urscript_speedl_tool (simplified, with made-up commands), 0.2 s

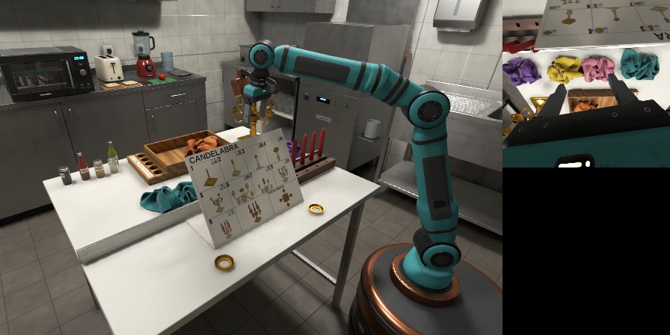R 20 351 1057, -10 99 8, -62 1 -78, 78. Base. Camera 663, 1 47 88, 100 -2 0

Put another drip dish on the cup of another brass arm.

speedl(in_tool([0.113, 0.237, -0.031, -0.03, 0.04, -0.17]), a=5)
rq_move(74)
set_base([0.000, 0.000, 0.00])
